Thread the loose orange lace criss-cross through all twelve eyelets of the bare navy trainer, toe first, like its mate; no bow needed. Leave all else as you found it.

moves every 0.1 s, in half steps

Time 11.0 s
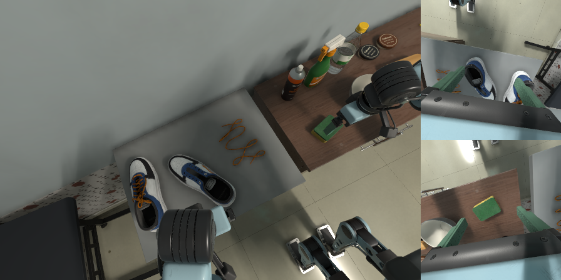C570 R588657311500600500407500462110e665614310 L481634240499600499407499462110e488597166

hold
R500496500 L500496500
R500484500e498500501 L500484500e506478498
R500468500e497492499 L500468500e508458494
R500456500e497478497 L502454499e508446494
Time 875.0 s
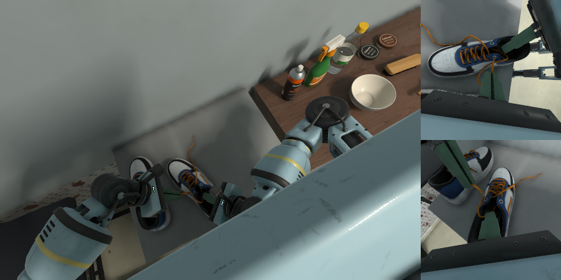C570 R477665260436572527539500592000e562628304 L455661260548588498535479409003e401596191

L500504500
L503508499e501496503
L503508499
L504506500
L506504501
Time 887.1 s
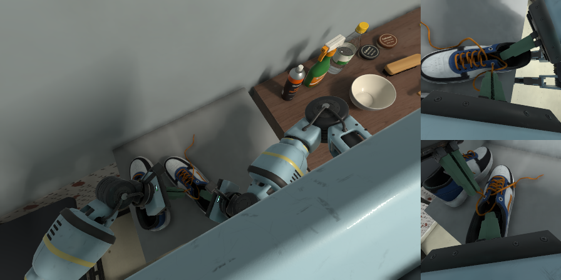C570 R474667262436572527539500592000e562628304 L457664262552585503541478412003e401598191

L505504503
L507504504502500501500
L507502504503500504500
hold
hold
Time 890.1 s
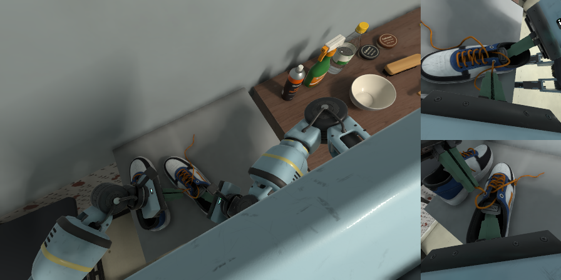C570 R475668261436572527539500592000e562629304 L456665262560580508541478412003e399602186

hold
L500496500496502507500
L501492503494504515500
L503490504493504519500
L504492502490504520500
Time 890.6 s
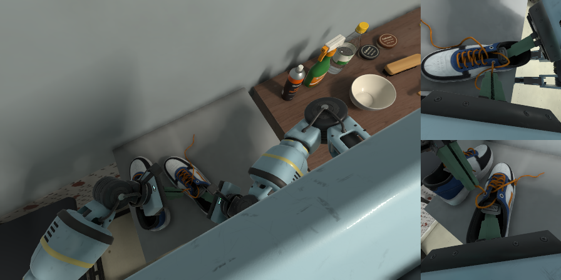C570 R475668261436572527539500592000e562629304 L456663262551586503541478412003e401598190

L503492504490506520500
L503492504491506518500
L504492505493504519500
L506492505493504519500
L509494505491506518500
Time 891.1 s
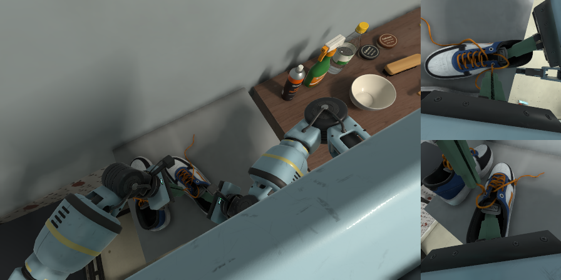C570 R475668261436572527539500592000e562629304 L457661263537593495541479412003e406591198

L509496505491506518500e526472533
L506498505492504520500
L507498504493504519500
L505500503495502511500
L502500501
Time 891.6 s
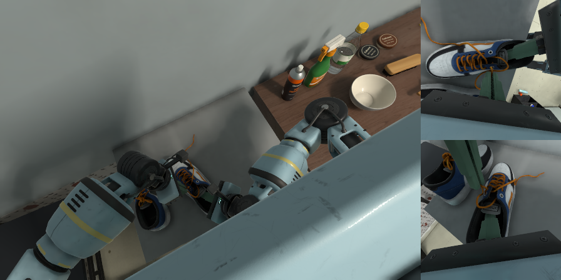C570 R475668261436572527539500592000e562629304 L459661264522597487541478412003e412586206

hold
hold
hold
hold
L495502497504500493500
L490504497507498486500
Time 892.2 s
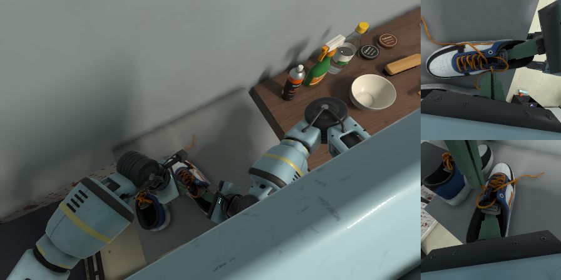C570 R475668261436572527539500592000e562629304 L458661264524596488541478411003e411586205

L488504496507496481500
L493504496508494480500
L495504497510494480500
L495506497509496482500
R501506498 L495506497507496481500
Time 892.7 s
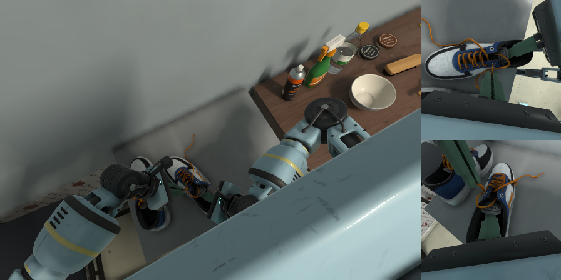C570 R475668261436572527539500592000e562629304 L456662263540591497541479411003e405593197

R504512497 L497508496507496481500
R504510497 L499508497506496488500
L503506499503498495500
L506504501502500496500
L506506501
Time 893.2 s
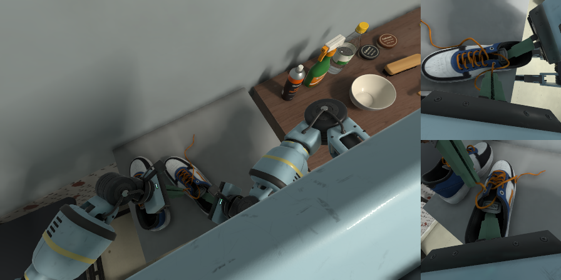C570 R475670261436572527539500592000e562630303 L457664263549587501541478411003e402597193

L504506500501498498500
L504504502501498498500
L502502501
L500502500501500498500
hold
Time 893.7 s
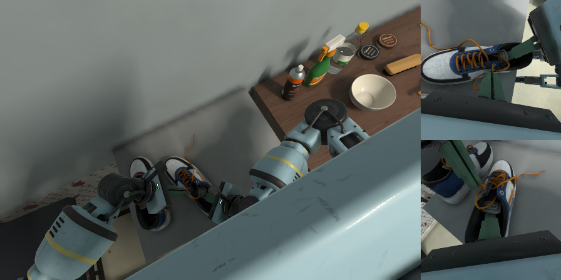C570 R475670261436572527539500592000e562630303 L458665263551586503541478411003e402598192

L500500500
hold
L498500499502500496500
L496502495504498493500
L494504495505496491500
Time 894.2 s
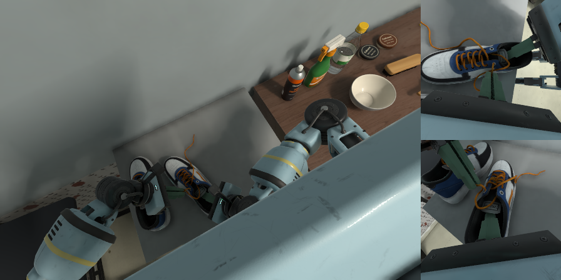C570 R475670261436572527539500592000e562630303 L457665262554584505541479411003e401600191

L494502495505498491500
L496500495503498490500
L496500498503498490500
R499496502 L496502498504498493500
R497492501
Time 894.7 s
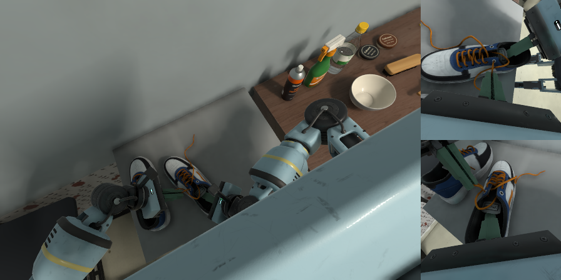C570 R475669261436572527539500592000e562630303 L456665261560580508541478412003e399603186

R496490503
R497492501
R499496502
hold
hold
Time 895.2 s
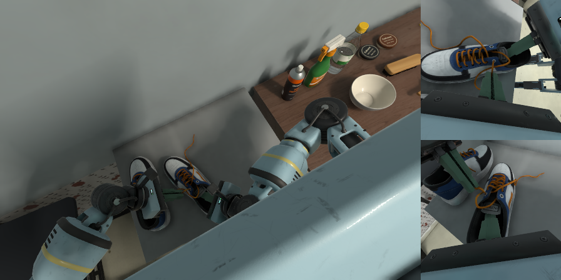C570 R475668261436572527539500592000e562629304 L456665261560580508541478411003e399603186

R500500500
R500504500 L502500501502500496500
R503508499 L503502499505498491500
R505514496 L501504498505496487500e495512484
R505518494 L501504498506496485500
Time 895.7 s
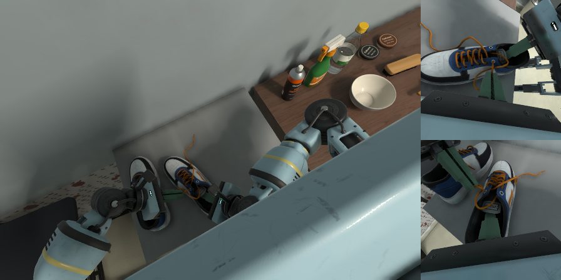C570 R475670261436572527539500592000e563630303 L456666261565575512541478412003e399605184

R503514495 L503504499505498489500
R504510497 L504504500
L505502503
L505500503
L505500503
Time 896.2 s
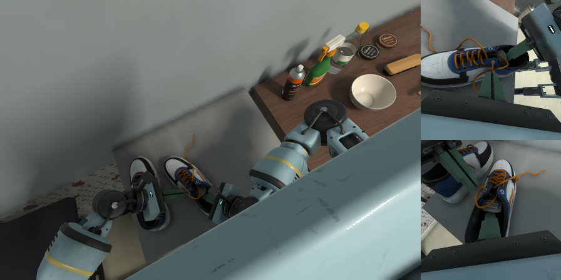C570 R475670260435571527539500592000e562631303 L458667261568573513541478411003e398607183

L507498504
hold
hold
hold
hold
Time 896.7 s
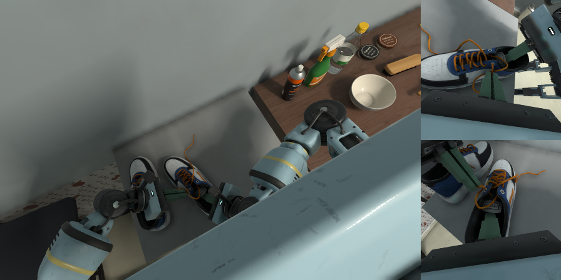C570 R475670260436571527539500592000e562631303 L458666262568573513541478411003e399607184

R505502498
R508496497
R515490492
R520488488 L502500501
R514492489e501496503 L502500501501502498500
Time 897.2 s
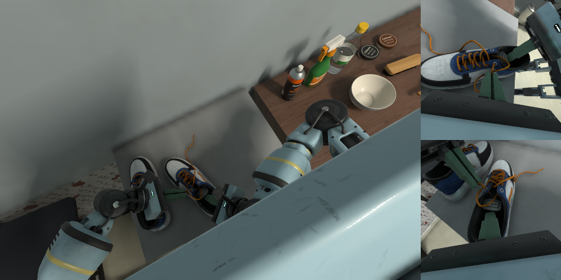C570 R479669259436572527539500592000e563631303 L458666262568573513541478411003e399607184

R505498496 L503502504502506496500
L502502505503508495500
L502500505502508496500
L501500503501504498500
hold
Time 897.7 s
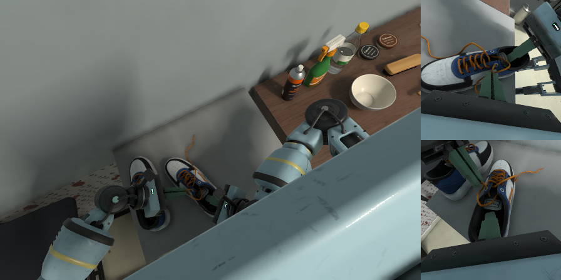C570 R479669258436572527539500592000e563630303 L459667263570570511535479409003e400609185

hold
hold
L503500495
L503500490500498500500
L502502492499496502500
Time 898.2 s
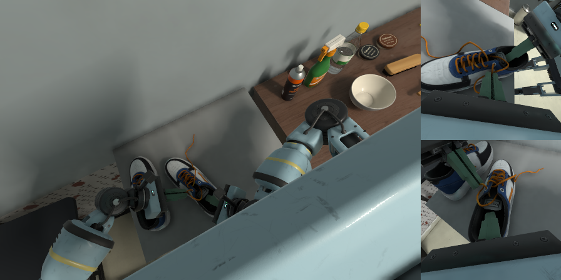C570 R479669258436572527539500592000e563630303 L459667262570570511536479409003e399609184

L501502494499496502500
L503500495500496500500
L503500499500494500500
L504500500499494502500
L506498501499496502500
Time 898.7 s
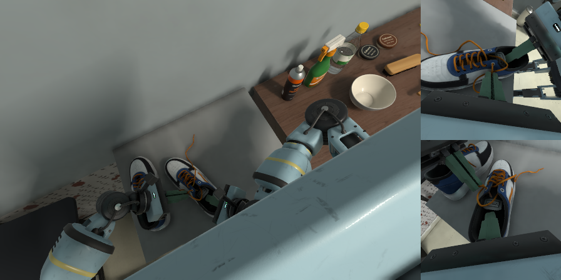C570 R479669258436572527539500592000e563630303 L460667261569571514540479411003e398608183

hold
hold
hold
hold
R495502504
R494504508
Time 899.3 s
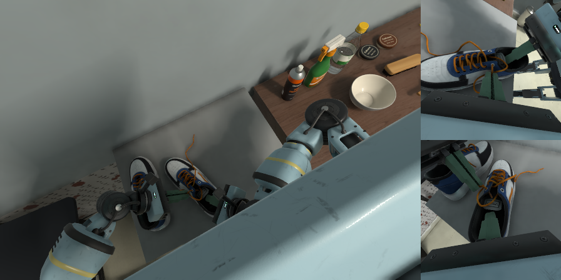C570 R479669258436572527539500592000e563630303 L460667261569571515541479411003e398608183

R491504509
R490500506
R491496504
R495494502
R497492501
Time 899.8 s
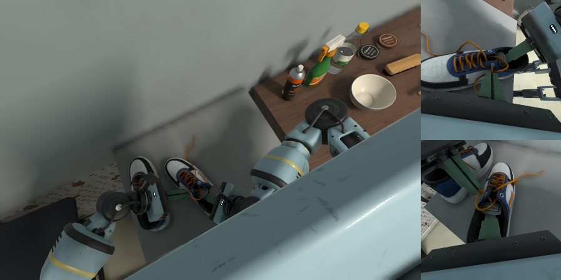C570 R476669260436572527539500592000e563630304 L460667261569571514541479411003e398608183

R499492502
R499496502
hold
hold
hold
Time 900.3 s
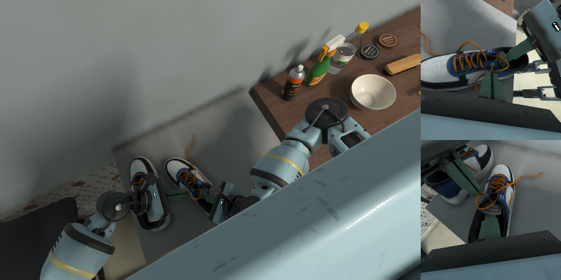C570 R476667260436572527539500592000e562629304 L460667261569571514541479411003e398608183

hold
hold
hold
L502500501502500501500
L502500501503500504500
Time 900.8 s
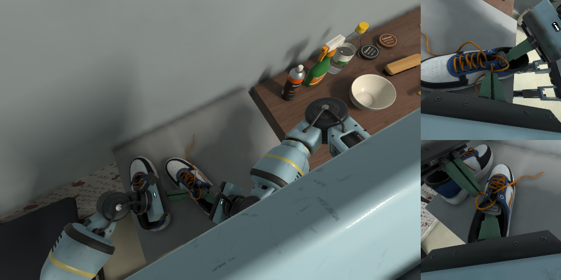C570 R476668260436572527539500592000e562629304 L461667261568571515541479411003e398608183

L503500499504500505500
R499498502 L501500498504500505500
R499496502 L501500498503500504500
R499494502 L500500500
R499496502
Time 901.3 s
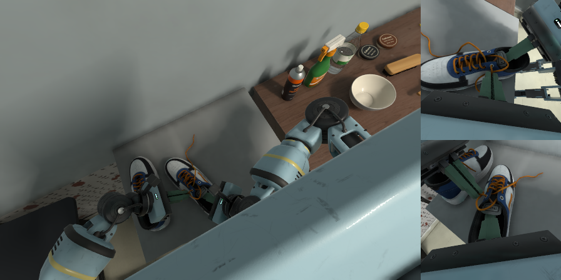C570 R476667261436572527539500592000e562629304 L461666261566573517542483411003e398607182

R497496501
hold
hold
R500498500
hold
L500500500500500500510
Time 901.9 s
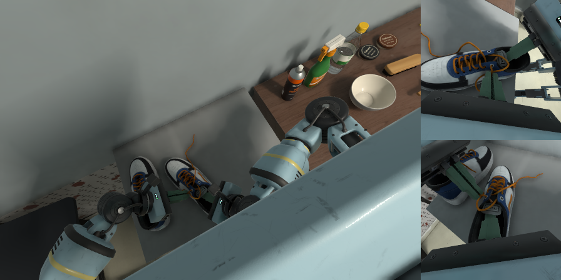C570 R476666261436572527539500592000e562629304 L461667261566573517542483411003e398607182

hold
hold
hold
L500498500
L495486502
L493472505
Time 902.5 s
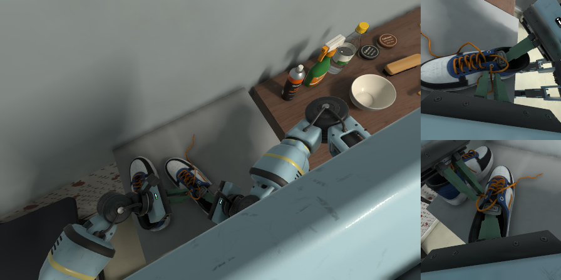C570 R476666261436572527539500592000e562629304 L461666261566573517541483411013e398606182

L503466513498496490500
L519468521496494478500
L531474523496494473500
L537480524497496476500
L532494516497496485500e509512518
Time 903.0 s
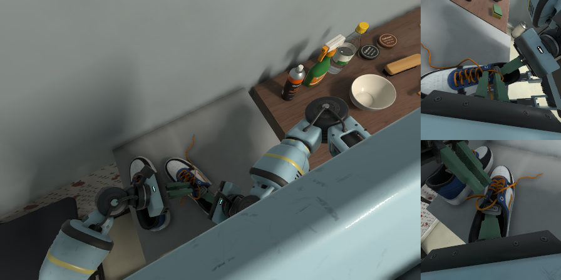C570 R476666261436572527539500592000e562629304 L465658266575563518542475413013e399609185

L526508507
L513508500501500498500
hold
hold
hold
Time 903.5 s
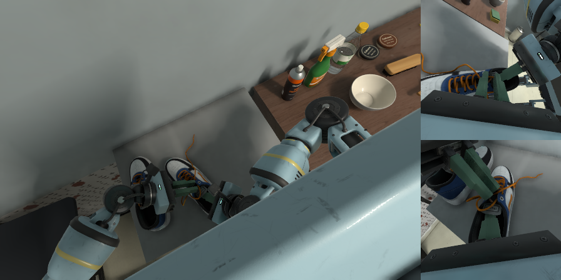C570 R476666261436572527539500592000e562629304 L469659267578560518541472413013e400610186

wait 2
L500502500
L502506501
L503508499
L504510497
L502510496
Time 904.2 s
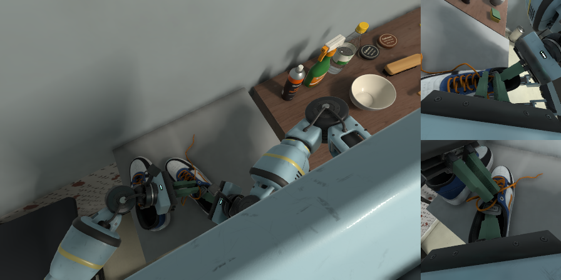C570 R476666261436572527539500592000e562629304 L470661267578560518541472413013e400611186

L502510496
L501508498
hold
hold
L502500501
hold
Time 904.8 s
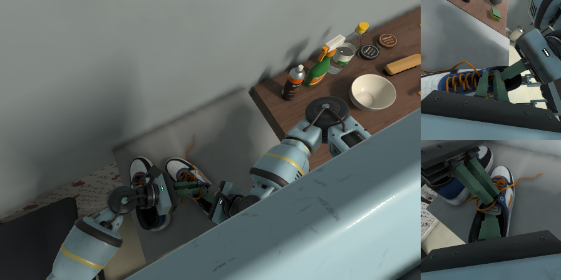C570 R476666261436572527539500592000e562629304 L470662266578560518541472413013e401612186

L503502499
L503504499
L503504499
R500500500 L500500500
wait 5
L500500500500500500496
hold
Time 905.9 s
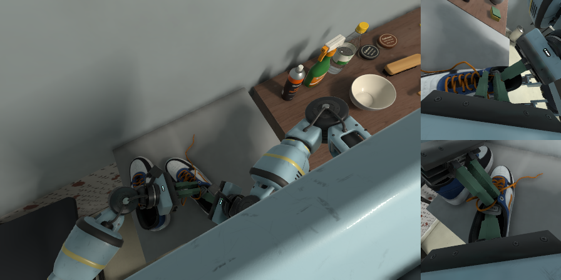C570 R476666261436572527539500592000e562629304 L470663266578560518541472413013e401612186

hold
L500502500
hold
hold
hold
hold
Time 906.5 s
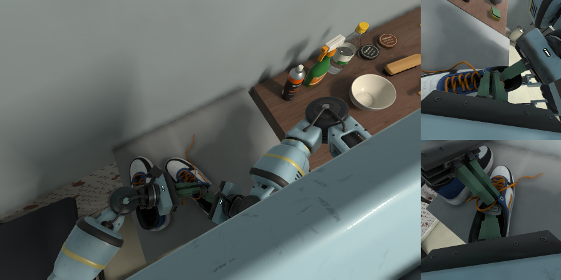C570 R476666261436572527539500592000e562629304 L470663266578560518541472413008e401612186

L500502500500500500492
hold
hold
L501502498
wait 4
R500502500 L503498499500496496500
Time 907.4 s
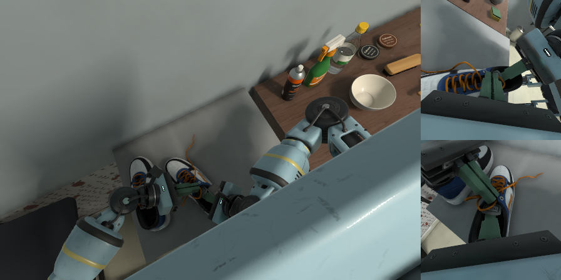C570 R476667261436572527539500592000e562629304 L470663266578559518541472413002e401613186

R504506497 L502492501504492488500
R505508496 L504486502505484482500
R505506494 L503484504505476482500
R509500491 L503486504503470486500
R510496489 L501486503500466491500
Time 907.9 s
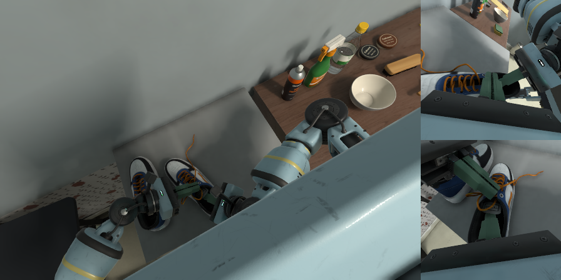C570 R477667259436572527539500592000e563630304 L471660267581549534552469420002e399616179

R509496491 L500488504495466497500
R509496491 L498486504493470501500
L498490504495482502500
R501498498 L499496502499492502500
hold
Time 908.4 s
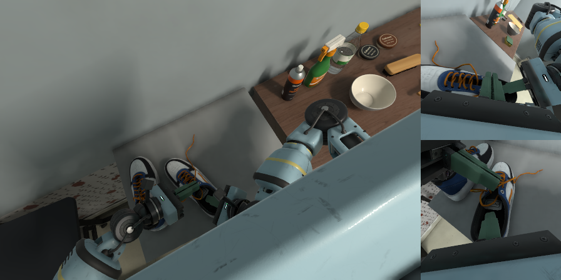C570 R479667258436572527539500592000e563630303 L471657268572549548567466434002e397610176

hold
L500498504511496510500
L500496513519492519500
L502492519522490523500
L505490521521492520500e514396548
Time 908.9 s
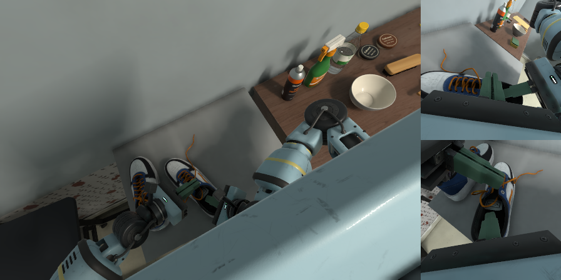C570 R479666258436572527539500592000e562630303 L471657270565551556573479434002e397601178

L504488522518492518500e533368567
R502500501 L498486530514488516500e553360577
L491482543511486513500e561384574
L487480561505484507500e557426561
L487472574501482503500e547454549
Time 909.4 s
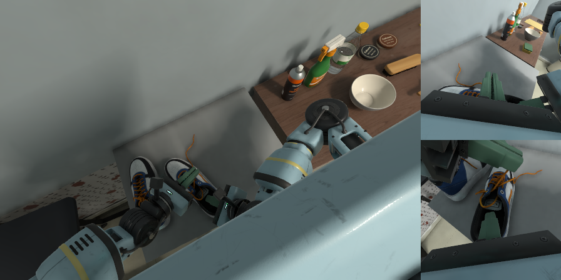C570 R479666258436572527539500592000e563630303 L470652279552550569580499440002e409572196

L486474576499480502500
L487468579500478500500
L488472575500478500500
L490472567500480500500
L492474554500486500500
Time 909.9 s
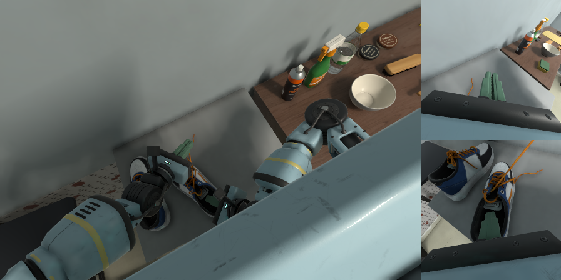C570 R479666258436572527539500592000e563630303 L466644299538550578590500456002e421564207

L497482537500492500500
L498490517
hold
L500500500
hold
hold
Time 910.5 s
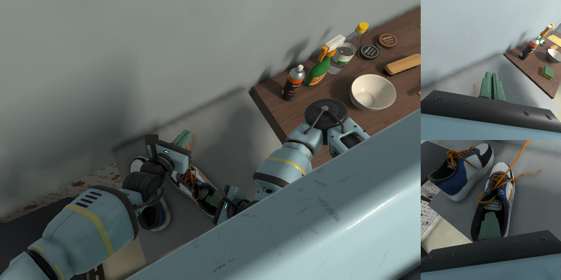C570 R479666258436572527539500592000e563630303 L465641306534550580592500461002e424562209

L501494512
L500488522
L499484529
L499484529
L499484529
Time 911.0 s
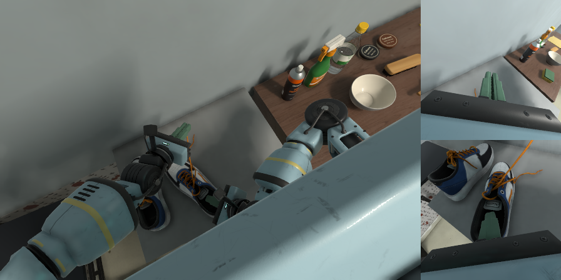C570 R479666258436572527539500592000e563630303 L465638311534550580592500461002e424564210

L500486527
L500492518
hold
hold
hold
L499498502
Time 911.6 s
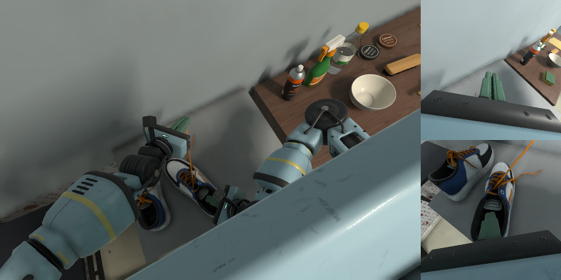C570 R479666258436572527539500592000e563630303 L465636315534550580592500461002e425565212

L499496506
L500496509
L500496509
L500494509
L500494509
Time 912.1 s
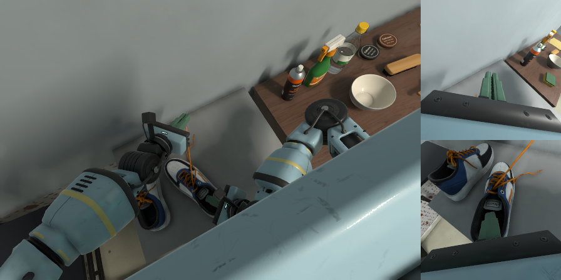C570 R479666258436572527539500592000e563630303 L465635317534550580592500461002e425566212

L500496509
L500496509
L500494509
L500494509
L499494511
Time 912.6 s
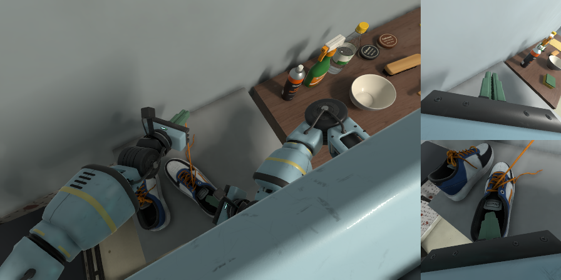C570 R479666258436572527539500592000e563630303 L465634319534550580592500461002e425567213

L499494511
L500496509
L500496509
L500494509
L500494509
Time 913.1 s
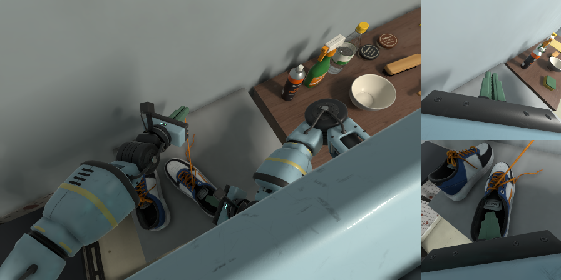C570 R479666258436572527539500592000e563630303 L465632322533550580592500461002e425568214

L501496507
L500500500
L499502497
hold
hold
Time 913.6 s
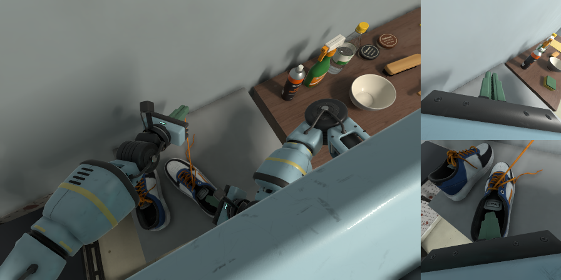C570 R479666258436572527539500592000e563630303 L465632322534550580592500461002e425568214

hold
hold
L469490473487492504500
L439480448476486508500
L427478433469484511500
L427494428468484510500
